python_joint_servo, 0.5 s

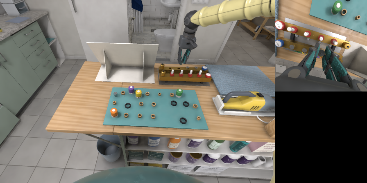R joints 128 32 33 84 -50 -65 31, 853 -314 158, -1 0 -100, 8 100 0, 19. Torso joints 652. Base. Camera 131 -4 622, 70 -3 -72, -4 -100 0
arm.servo_j([2.235, 0.566, 0.572, 1.462, -0.881, -1.143, 0.533])
arm.gripper.move(0.019)
torso.move(0.652)
base.move(0.000, 0.000, 0.000)

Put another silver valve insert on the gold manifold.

arm.servo_j([2.148, 0.529, 0.588, 1.320, -0.865, -1.151, 0.464])
arm.gripper.move(0.000)
